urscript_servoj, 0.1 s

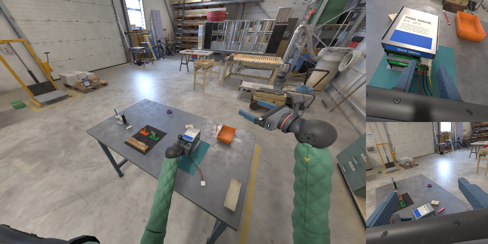R joints 18 22 3 141 -125 68 -9, 641 -193 504, 75 65 -7, 66 -75 10, 110. L joints -1 -7 -6 119 10 -60 161, 729 86 111, 81 -30 -50, -35 -94 0, 40. Torso joints 854. Camera 145 13 776, 78 15 -61, 18 -98 0
servoj([0.3119, 0.3790, 0.0548, 2.4680, -2.1860, 1.1783, -0.1595]) # right
rq_move(0) # right
servoj([-0.0189, -0.1216, -0.1032, 2.0703, 0.1812, -1.0553, 2.8152]) # left
rq_move(163) # left
set_torso([0.854])

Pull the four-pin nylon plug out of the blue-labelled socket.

servoj([0.3112, 0.3793, 0.0560, 2.4683, -2.1847, 1.1780, -0.1599]) # right
servoj([-0.0088, -0.1242, -0.1017, 2.0385, 0.1828, -1.0342, 2.8077]) # left
